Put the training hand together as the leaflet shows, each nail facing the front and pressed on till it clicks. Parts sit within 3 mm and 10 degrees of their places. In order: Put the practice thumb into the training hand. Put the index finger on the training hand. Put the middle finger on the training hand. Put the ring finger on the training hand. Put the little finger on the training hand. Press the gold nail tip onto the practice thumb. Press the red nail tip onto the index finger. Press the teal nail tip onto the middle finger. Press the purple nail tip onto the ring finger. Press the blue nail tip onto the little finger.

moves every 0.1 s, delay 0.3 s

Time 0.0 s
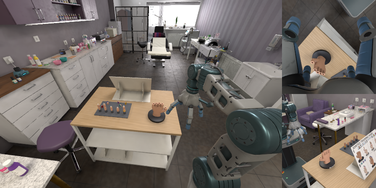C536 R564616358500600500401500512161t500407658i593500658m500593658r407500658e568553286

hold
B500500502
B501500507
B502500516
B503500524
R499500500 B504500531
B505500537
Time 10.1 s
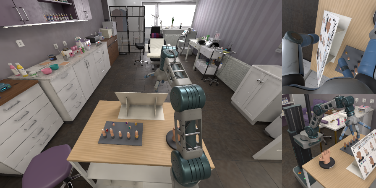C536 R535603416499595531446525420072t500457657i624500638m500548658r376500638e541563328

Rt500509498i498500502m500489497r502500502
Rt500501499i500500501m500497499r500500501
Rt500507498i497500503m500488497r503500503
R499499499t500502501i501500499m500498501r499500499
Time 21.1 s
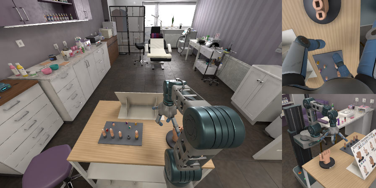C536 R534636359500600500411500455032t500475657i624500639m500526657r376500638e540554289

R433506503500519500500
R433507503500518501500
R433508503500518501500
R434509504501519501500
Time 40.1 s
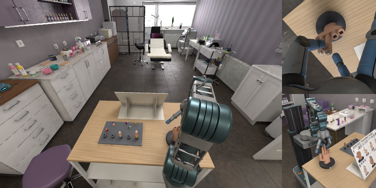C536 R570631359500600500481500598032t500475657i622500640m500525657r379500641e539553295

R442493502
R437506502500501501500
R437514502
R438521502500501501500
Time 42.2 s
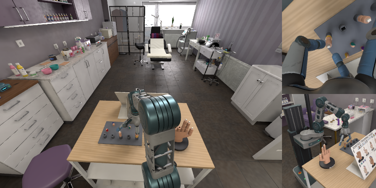C536 R493656362500600500486500599031t500475657i624500639m500525657r376500638e512556302

R500518499
R500516500
R500512500
R500506500
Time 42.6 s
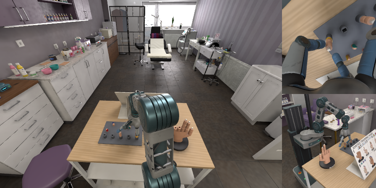C536 R493661362500600500486500599031t500475657i624500639m500525657r376500638e511556304

hold
hold
hold
Rt500511500m500489500
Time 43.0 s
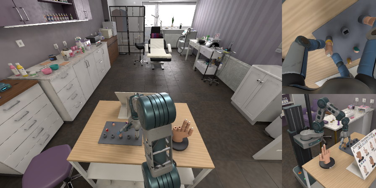C536 R493666362500600500486500599031t500475657i624500639m500525657r376500638e510557307

hold
Rt500510500m500490500
Rt500506496i499500501m500490495r501500501
Rt500516489i497500503m500475483r504500503
Rt500525482i493500506m500462470r507500506
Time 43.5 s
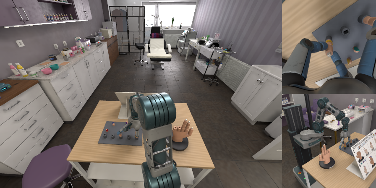C536 R493666362500600500486500599016t500483658i624500639m500518658r376500638e510557306

R501497500t500526482i493500506m500462470r507500506
R501490500t500526483i493500506m500462470r507500505
R503481500i493500505r507500505e501497488
R508473499i493500505r507500505
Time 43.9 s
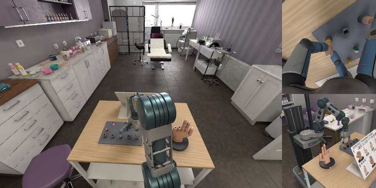C536 R493665362500600500486500599012t500485656i620500642m500516656r380500642e510557306

R519465499r507500505
R534459500i493500504r507500505
R546458499500501500500i494500504r507500504
R551458499i494500503r506500504
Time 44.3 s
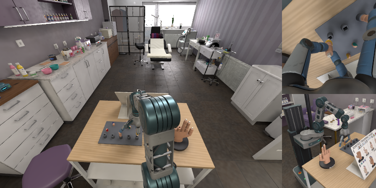C536 R496656361500600500486500599012t500485656i611500648m500516656r389500648e512556302

R554460499499501500500i495500503
R556462499499502499500r504500502
R558465498i496500502r500500499
R559467498499501500500
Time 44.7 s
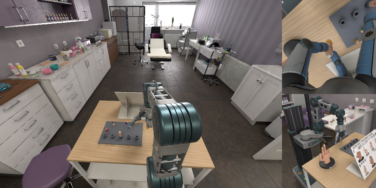C536 R515638361499600501487499599012t500485656i604500653m500516656r396500653e520554292

R561472499499501500500r502500501
R564478499i498500501m500462469r505500502
R558490499500502499500
R548506499
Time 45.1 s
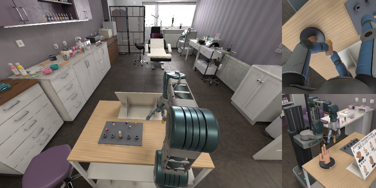C536 R539623360499600500488499599012t500485656i600500655m500516656r398500653e527553288

R532517499
R516519500
R505513500
R500506500
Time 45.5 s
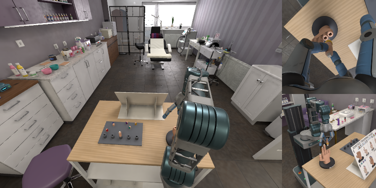C536 R562622359500600500490500600012t500485656i599500656m500516656r403500656e535554291

hold
R500500500
hold
R500503500
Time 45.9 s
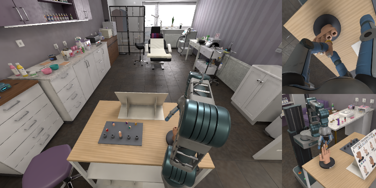C536 R564626359500600500490500600012t500485656i599500656m500516656r403500656e536553293

R500509501
R500512502e498500505
R500511501
R499510500
R500509499
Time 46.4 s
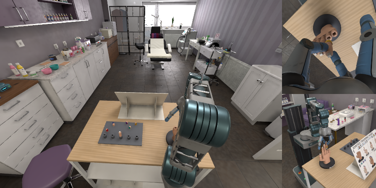C536 R564628359500600500490500600012t500485656i599500656m500516656r403500656e537553293

R500509500
R500509500
R500508500
R500506500
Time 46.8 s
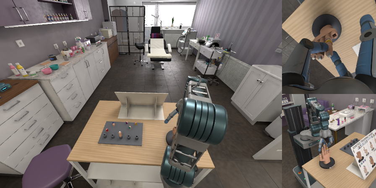C536 R564633359500600500490500600012t500485656i599500656m500516656r403500656e536553294

R500504500
hold
hold
Rt500519489i499500500m500469478
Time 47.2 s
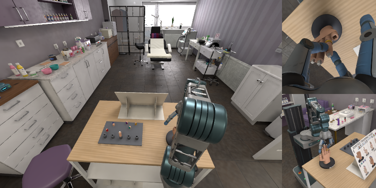C536 R564636359500600500490500600012t500485656i599500656m500516656r403500656e536553295

Rt500507497i499500500m500489494
Rt500499500i501500500m500501500
Rt500497500i501500500m500503500
Rt500495500m500505500
Rt500493500i512500493m500507500r488500494
Rt500493501i518500489m500507501r482500490
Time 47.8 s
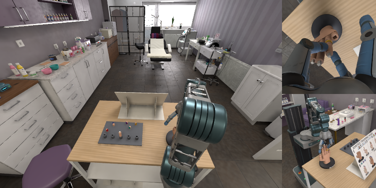C536 R564636359500600500490500600014t500484656i598500656m500517656r403500656e536553295

R500500500i518500488m500504501r485500491
R500499500t500498501i514500489r486500490
R500493500i508500494r488500491
R499483500i506500495
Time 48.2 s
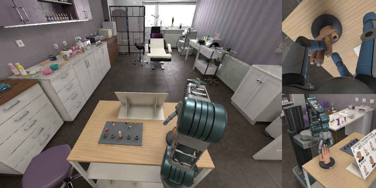C536 R564637359500600500490500600028t500477656i608500651m500523657r394500651e536553295

R492471500500499500500
R481464501i503500497r498500498
R463469502499499500500
R447480502499498500500
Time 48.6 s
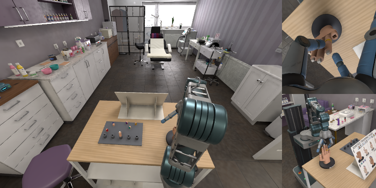C536 R564633359500600500490500600032t500475657i621500641m500525657r378500640e536553294

R438494502
R437505502500498501500
R438514502500498501500
R439518502500498501500
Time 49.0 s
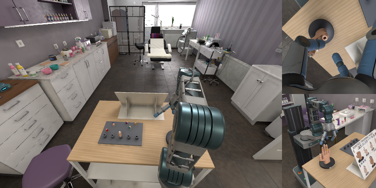C536 R549621360501600500488500599032t500475657i624500638m500525657r376500639e531553290

R439521502500498501500
R440524502500498501500
R441527502501498501500
R442528502501498501500e475503513
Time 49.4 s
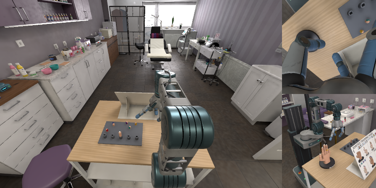C536 R523625361501600500486500599032t500475657i624500638m500525657r376500639e524553290

R443529502500498501500
R444531502500498501500
R446533503501498501500
R449534502501498501500
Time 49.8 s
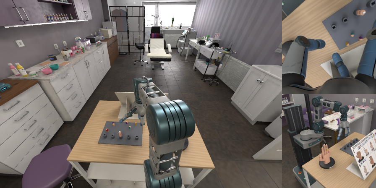C536 R497636362500600500483500599032t500475657i624500638m500525657r376500639e515554295

R456533502
R465529502501499501500
R478522501501499501500
R489516501
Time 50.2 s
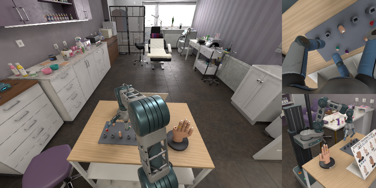C536 R474650363500600499481501598032t500475657i624500638m500525657r376500639e503558304

R497509501
hold
R500500500
hold
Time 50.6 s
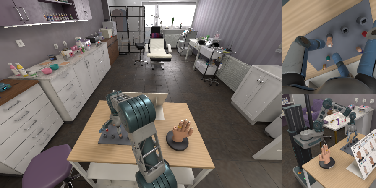C536 R464660364500600500480500598032t500475657i624500638m500525657r376500639e496562309

R500501500
R501505500
R501510500500499500500
R501515500
R500517500
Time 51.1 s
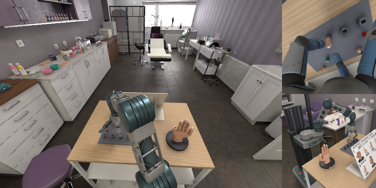C536 R463661364500600500480500598032t500475657i624500638m500525657r376500639e496562309

R500515500
R500512500
R500506500
hold
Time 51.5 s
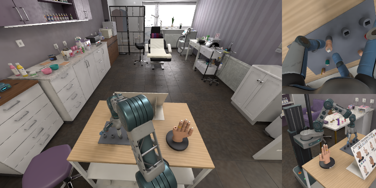C536 R463667364500600500479500598032t500475657i624500638m500525657r376500639e495564311

hold
R501500500t500506500m500494500
Rt500512500m500488500
hold
R500500500t500507497i499500501m500488495r501500501
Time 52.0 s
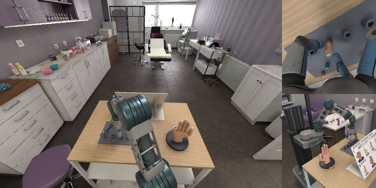C536 R463670364500600500479500598032t500475657i624500638m500525657r376500639e494565312

Rt500516490i496500503m500474484r503500503
Rt500525482i493500506m500462470r507500506
R500499500t500527482i493500506m500462469r507500506
R500493500i493500505m500461469r507500506
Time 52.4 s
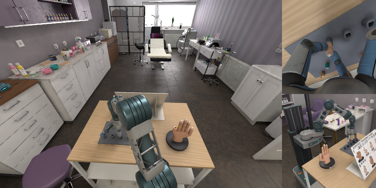C536 R463670364500600500479500598014t500484658i624500638m500517658r376500639e494565312

R501486500i493500505r507500505
R506478499i493500505r506500505
R513472499i493500505r505500504
R528467499i493500505r506500504
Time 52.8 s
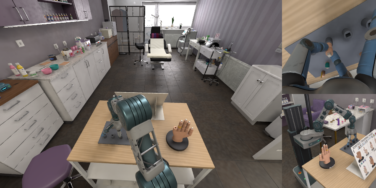C536 R463669364500600500479500598011t500485656i616500645m500515657r384500645e494564312

R542464499i493500504r502500502
R551464499499501500500
R555465498i496500502m500461468r501500500
R557467498499501499500i496500502r499500500e525492478
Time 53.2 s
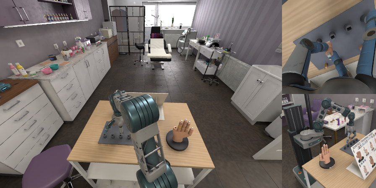C536 R469658364500600500479499598011t500485656i608500651m500515657r390500650e500560307

R557468498i495500502r501500500
R557470498499501499500r503500502
R559472498i496500502r502500501
R561474498500501499500i498500501r504500502
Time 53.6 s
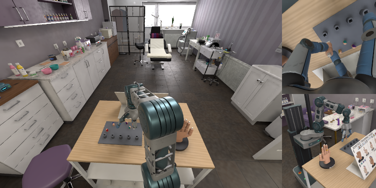C536 R492643363499600500480499598011t500485656i603500654m500515657r392500651e513555297

R561476499
R561479499499501500500
R563482499499501500500r504500502
R564488498499501499500
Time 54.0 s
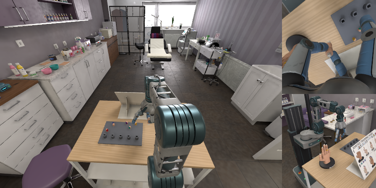C536 R517630361499600501481499598011t500485656i598500656m500515657r394500652e522553290

R561496498500501499500
R547512499r503500501
R532524499
R515525499499501499500r503500501
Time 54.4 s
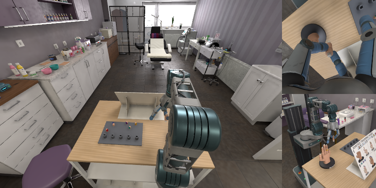C536 R543623360499600500482500598011t500485656i597500656m500515657r398500654e530554290

R505519500500501499500
R500510500
hold
hold
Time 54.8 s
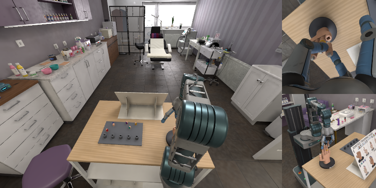C536 R558630359499600500483500599011t500485656i597500656m500515657r402500655e535553293

hold
R500506501500501500500
R500511502500502500500
R500513501500502500500
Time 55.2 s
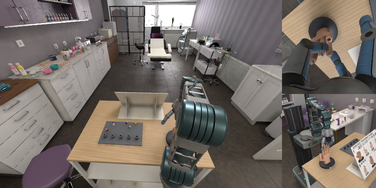C536 R558633360500600500483500599011t500485656i597500656m500515657r402500656e535553293

R500511500
R500509500
R500509500
R500509500
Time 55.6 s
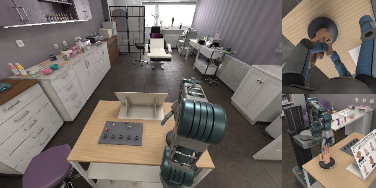C536 R558637360500600500485500599011t500485656i597500656m500515657r402500656e535553294

R500509500
R500507500
R500505500
hold
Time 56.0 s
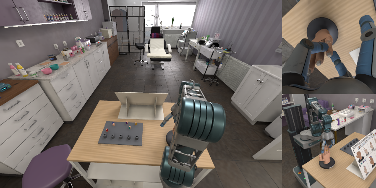C536 R558641360500600500485500599011t500485656i597500656m500515657r402500656e535553295

hold
Rt500519488m500468477
Rt500507497m500488494
Rt500499500m500501500
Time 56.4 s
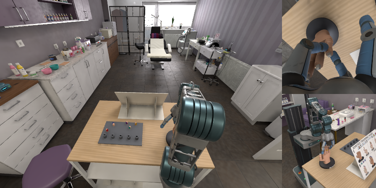C536 R558643360500600500485500599011t500485656i597500656m500515656r402500656e536553296

Rt500497500m500503500
Rt500496500m500505500
Rt500492500i513500493m500509500r488500493
Rt500492501i515500492r485500492
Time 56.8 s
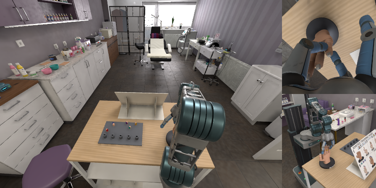C536 R558643360500600500485500599014t500483656i597500656m500516657r402500656e536553296

Rt500495501i515500491r481500488
R500499500t500499501i514500490r484500489
R500493500i512500491r488500491
R499485501i510500492r493500494
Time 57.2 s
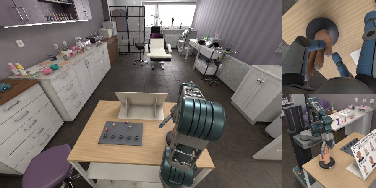C536 R558643360500600500485500599031t500475657i609500650m500524657r391500650e536553296

R489478506r496500497e493500499
R476478512500499500500
R460491519500498500500
R450507524500497500500i501500499
